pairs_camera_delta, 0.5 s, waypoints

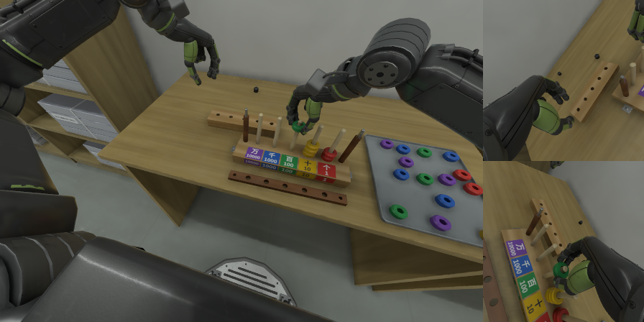R 149 -94 446, 0 62 79, -40 -72 57, 28, tips 15 25 124, 24 67 125, 6 68 125, -10 43 56, -22 41 51. L -99 -229 466, 2 61 79, -66 60 -45, 32, tips 15 -23 124, 24 -70 125, 6 -71 126, -10 -40 66, -21 -40 59. Base. Camera 1223, 0 -62 -78

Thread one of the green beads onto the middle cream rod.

R: position x=+0 y=+42 z=+51 grip=-14 thumb thumb_x=+1 thumb_y=+11 thumb_z=-3 index index_x=-1 index_y=-5 index_z=-2 middle middle_x=+0 middle_y=-6 middle_z=-2 ring ring_x=+0 ring_y=+0 ring_z=+0 little little_x=+1 little_y=-1 little_z=+1 | L: position x=+0 y=+0 z=+0 thumb thumb_x=+0 thumb_y=+0 thumb_z=+0 index index_x=+0 index_y=-1 index_z=+0 middle middle_x=+0 middle_y=+0 middle_z=+0 little little_x=+0 little_y=+0 little_z=+0 | base forward=+0 left=+0 turn_left=+0.0
